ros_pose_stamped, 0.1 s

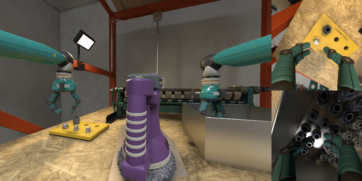R 567 -293 973, 0 0 -100, 37 -93 0, 38, tips 0 -28 145, 12 27 146, -12 27 147. L 628 338 1005, 8 4 -100, 37 -93 -1, 36, tips 0 27 146, 12 -25 146, -12 -26 146. Base. Camera 198 1 1105, 100 1 -1, 1 -100 0
right_pose: {position: {x: 0.5674, y: -0.2926, z: 0.9727}, orientation: {x: -0.982, y: -0.190, z: 0.002, w: 0.001}}
right_gripper: {position: 0.0381}
right_thumb: {thumb_x: 0.0000, thumb_y: -0.0283, thumb_z: 0.1454}
right_index: {index_x: 0.0115, index_y: 0.0268, index_z: 0.1464}
right_middle: {middle_x: -0.0115, middle_y: 0.0271, middle_z: 0.1468}
left_pose: {position: {x: 0.6281, y: 0.3381, z: 1.0052}, orientation: {x: -0.981, y: -0.188, z: -0.043, w: 0.014}}
left_gripper: {position: 0.0356}
left_thumb: {thumb_x: 0.0000, thumb_y: 0.0271, thumb_z: 0.1456}
left_index: {index_x: 0.0115, index_y: -0.0253, index_z: 0.1462}
left_middle: {middle_x: -0.0115, middle_y: -0.0259, middle_z: 0.1464}
base: {forward: 0.0000, left: 0.0000, turn_left: 0.000}

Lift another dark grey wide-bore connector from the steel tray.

right_pose: {position: {x: 0.5675, y: -0.2906, z: 0.9687}, orientation: {x: -0.983, y: -0.186, z: -0.002, w: 0.000}}
right_thumb: {thumb_x: 0.0000, thumb_y: -0.0288, thumb_z: 0.1453}
right_index: {index_x: 0.0115, index_y: 0.0269, index_z: 0.1464}
right_middle: {middle_x: -0.0115, middle_y: 0.0273, middle_z: 0.1468}
left_pose: {position: {x: 0.6282, y: 0.3382, z: 1.0052}, orientation: {x: -0.981, y: -0.188, z: -0.043, w: 0.014}}
left_index: {index_x: 0.0115, index_y: -0.0255, index_z: 0.1461}
left_middle: {middle_x: -0.0115, middle_y: -0.0260, middle_z: 0.1465}
base: {forward: 0.0001, left: 0.0000, turn_left: 0.000}
